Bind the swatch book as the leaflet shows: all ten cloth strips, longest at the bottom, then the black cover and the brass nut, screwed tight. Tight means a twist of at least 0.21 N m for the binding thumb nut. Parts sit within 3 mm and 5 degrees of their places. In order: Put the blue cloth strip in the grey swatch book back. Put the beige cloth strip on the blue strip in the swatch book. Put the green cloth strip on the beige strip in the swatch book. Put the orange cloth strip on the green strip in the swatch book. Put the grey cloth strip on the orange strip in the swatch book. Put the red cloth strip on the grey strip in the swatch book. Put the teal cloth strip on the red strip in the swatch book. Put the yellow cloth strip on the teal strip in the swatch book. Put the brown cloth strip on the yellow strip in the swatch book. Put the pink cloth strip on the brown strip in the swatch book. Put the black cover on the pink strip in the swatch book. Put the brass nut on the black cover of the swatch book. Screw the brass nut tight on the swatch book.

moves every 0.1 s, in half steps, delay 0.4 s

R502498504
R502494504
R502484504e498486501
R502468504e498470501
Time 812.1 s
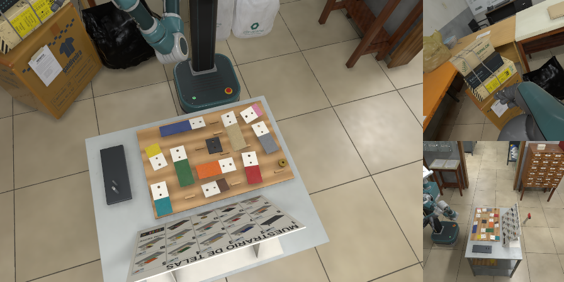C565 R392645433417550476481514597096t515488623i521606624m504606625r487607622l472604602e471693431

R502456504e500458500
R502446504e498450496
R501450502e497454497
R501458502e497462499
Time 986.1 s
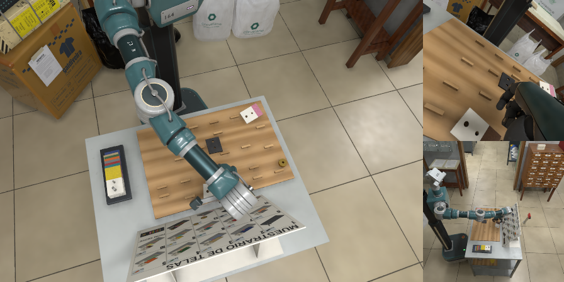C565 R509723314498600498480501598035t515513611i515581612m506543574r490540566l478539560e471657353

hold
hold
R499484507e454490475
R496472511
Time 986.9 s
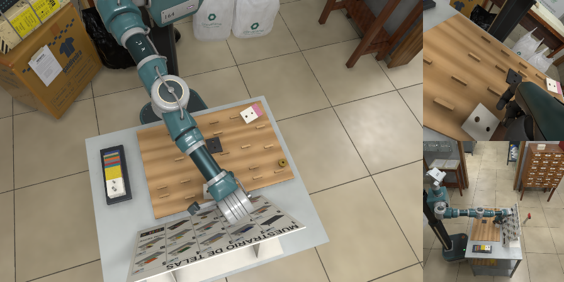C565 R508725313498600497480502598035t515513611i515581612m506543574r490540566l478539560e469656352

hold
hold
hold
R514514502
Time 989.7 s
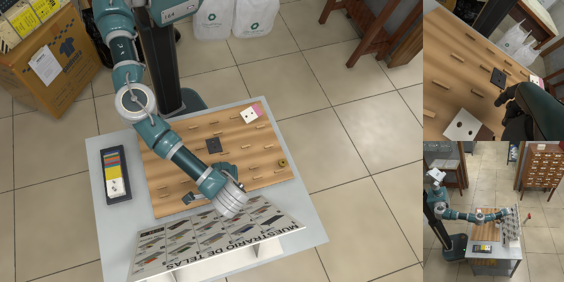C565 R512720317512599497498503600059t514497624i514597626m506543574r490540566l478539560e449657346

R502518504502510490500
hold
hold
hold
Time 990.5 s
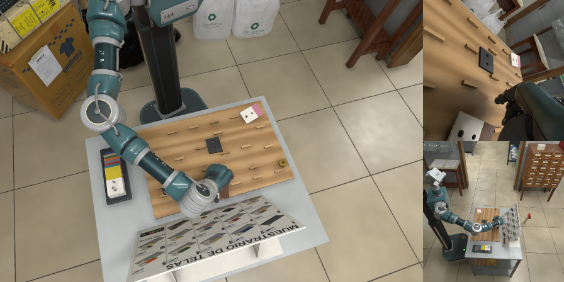C565 R513727318534594496525495597063t515493625i515599626m506543574r490540566l478539560e435664346

R499508507
R499502512
R499498513
R499496513
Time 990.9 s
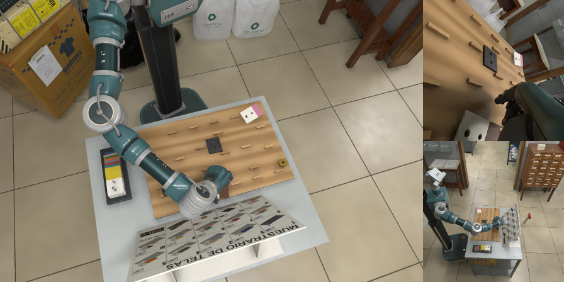C565 R513730318534594496525495597063t515493625i515599626m506543574r490540566l478539560e435666347

R499494513
R499494513
R499494513
R500496515
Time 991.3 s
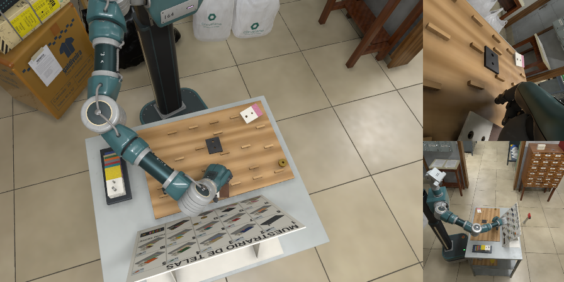C565 R512731320534594496525495597064t515493624i515599626m506543574r490540566l478539560e434666347

R499498513
R499498513
R498498510
hold
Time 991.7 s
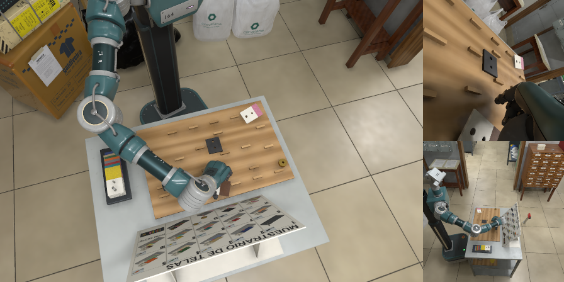C565 R512730323534594496525495597064t515493624i515599626m506543574r490540566l478539560e431666347

hold
hold
hold
hold
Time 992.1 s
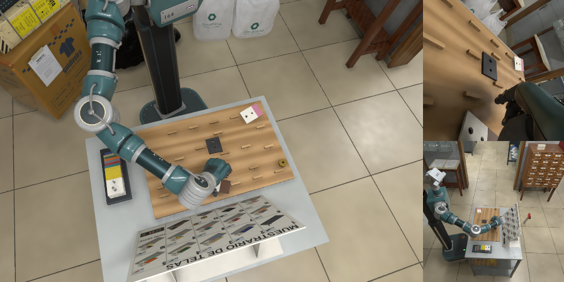C565 R512730324534594496525495597064t515493624i515599626m506543574r490540566l478539560e430666347

R503500501
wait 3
R501498506
R502498510
R503498512
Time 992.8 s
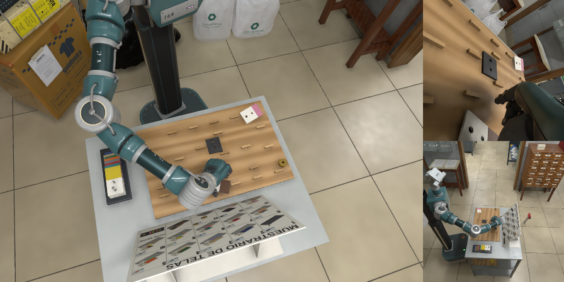C565 R512730324534594496525495597064t515493624i515599626m506543574r490540566l478539560e430666347

R502496510
R500484504
R499472498497500503500
R503474492492500517500
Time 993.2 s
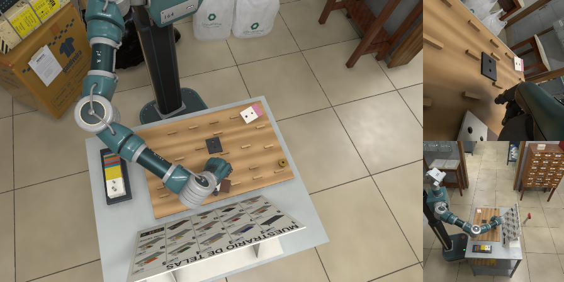C565 R513730325534594496525495597064t515493624i515599626m506543574r490540566l478539560e430666347

R508488488485502531500
R512500488482502539500
R511504486481502540500
R508504488483502536500
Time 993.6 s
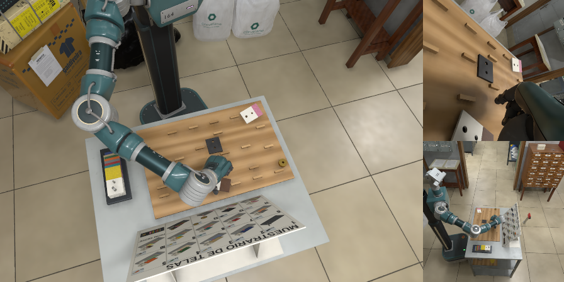C565 R512726324529595494525499597064t515493624i515599626m506543574r490540566l478539560e431663346

R505502491486502528500
R503500497491500515500
hold
hold
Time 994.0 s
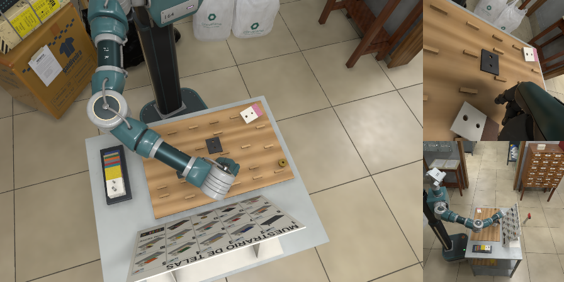C565 R514727321502598481524518595063t515493624i515599626m506543574r490540566l478539560e443657345

hold
R500498504499496498500t500502500i499500500
R498496505501492497500t500508500i500494500
R498496505501494497500t500510499i500491500
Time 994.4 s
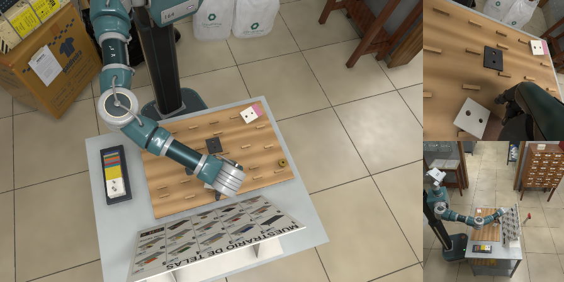C565 R514727320495597478523523595063t515493624i515599626m506543574r490540566l478539560e447656345

Rt500510495i500491496
Rt500510488i500491490
Rt500505493
Rt500502494i500497492
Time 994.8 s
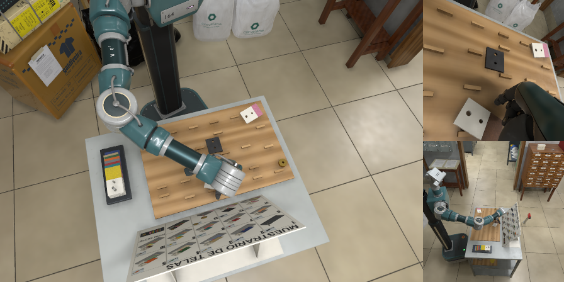C565 R513727320498598478519522596050t515503624i515591626m506543574r490540566l478539560e446656345

Rt500502498i500499500
R501502502t500502495i500499497
R499514503t500503499i500498499
R497526503t500505500i500495499m500500498r500501498l501500498
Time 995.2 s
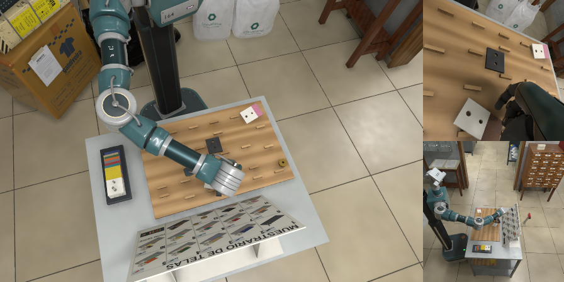C565 R513727320498598478519522596038t515510615i515583616m506543574r490540566l478539560e446656345

R496530502t500500499i500500498m500500501r499500500l501500500
R499526503m500500501r500500501
R501514502r500500501
hold
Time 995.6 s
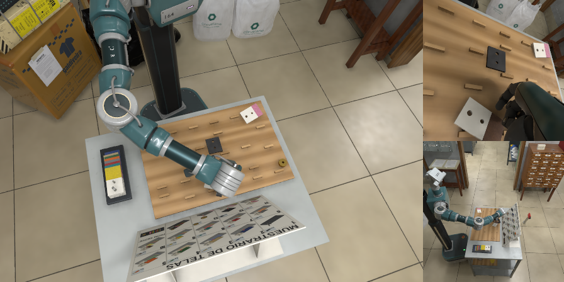C565 R513731320497598478519522596032t515515613i515579614m506543573r490540565l479539559e446658346

hold
R501506502t500502496i500498496
R501512502t501505495i501496496
Rt501504497i501495498
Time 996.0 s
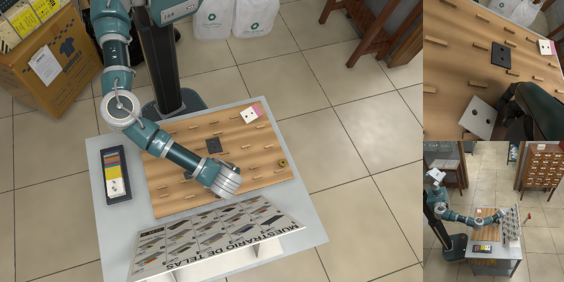C565 R513733320498598478519522596034t515513611i516580611m506543574r490540566l479539560e447660346

Rt501505499i501495500
Rt500501500i499500500
R498502501t500503499i500498499m500500499r500500499l500500499
R499496503t500504499i500496499m500500497r500500497l500500497
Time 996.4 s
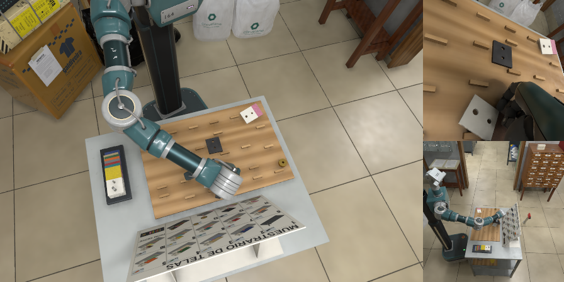C565 R513734320498598479519522596029t516517607i516578607m506543574r490540566l479539560e448660346

R499488503498500501500
R499478503t500504499m500500497r500500497l500500497
R501470502i501494499m500500497r500500497
R502468504t500505499m500500497r500500497l501501498
R499472503
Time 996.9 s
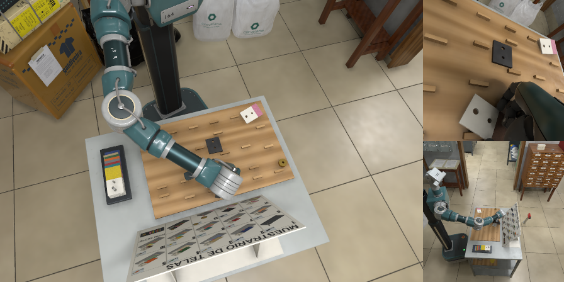C565 R513734320497598478519522596028t516518607i516578607m506543572r490540564l479539558e447660346

R499482503i501493498m500500497r500500497l500501498
hold
Rm500500497r500501498l500500498
hold
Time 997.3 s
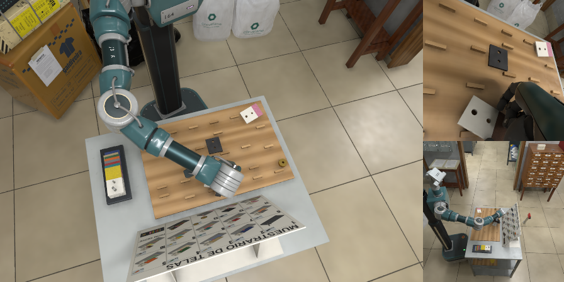C565 R513728320497597478519522596027t516518607i516577608m506543569r490540560l479540555e446657345

R499494503t500507498i501492498m500501498r499501499l500501498
R499468503497498499500t500510498i501489497r499501499l500501499
R497442503495494498500m500501498e487464491
R483428506487478495500t500511497r500501499
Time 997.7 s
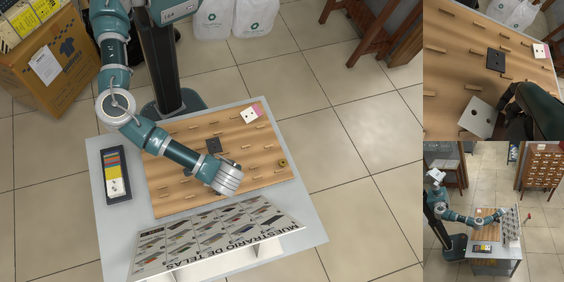C565 R513727320497597478519522596028t516518607i516577608m506543565r491541558l479541553e446656345

R461428507478464495500r500501499
R440450507472456497500
R426474507470454501500
R422488507468454508500
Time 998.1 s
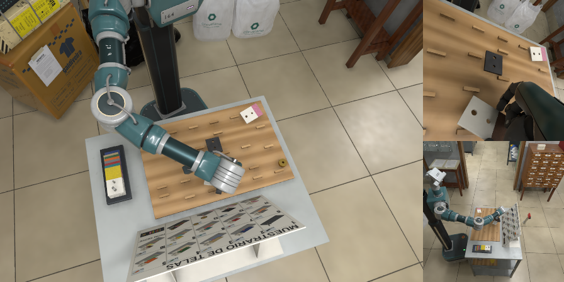C565 R512718320500597475515525596028t516518607i516577608m506545563r490542557l478541551e441650343

R420492508472454515500
R419494506479454522500
R417496505485454531500
R417498505490456535500
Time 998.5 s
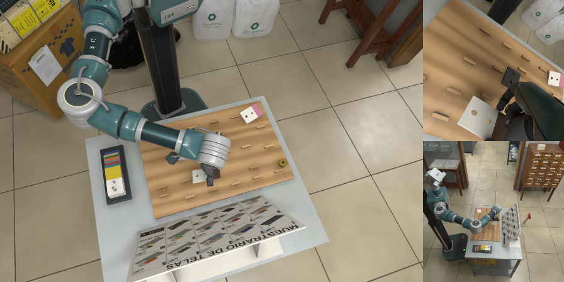C565 R499709321513589456485546588028t516518607i516577608m506545563r490542556l478541551e423643343

R418498504494456536500
R418498504497456537500
R418498504497456537500i502488496r500501499
R420498503499456536500
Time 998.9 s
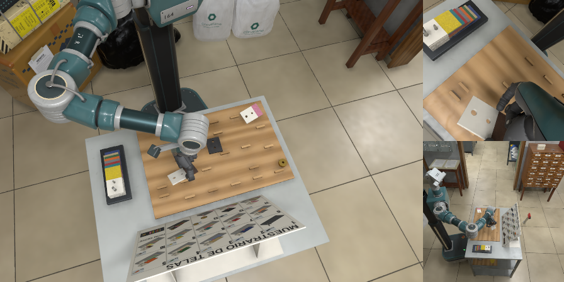C565 R481708321515584448448552568028t516518607i516577608m506545563r490542556l478541551e413639345

R420500503503456536500
R424502502511458534500
R428504502521460532500
R430504501528458529500e457488522
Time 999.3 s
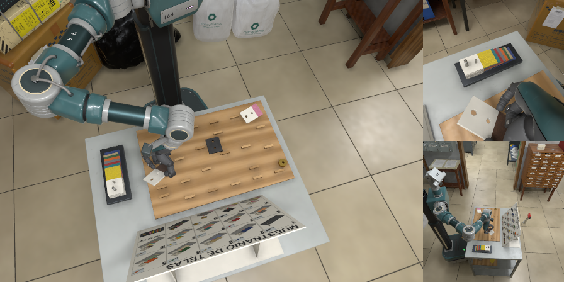C565 R463708322511586449417536543028t516518607i516577608m506545563r490543556l478541551e404638348

R431506498530458524500
R432510500530458517500
R435516501530458513500
R447526500524464509500
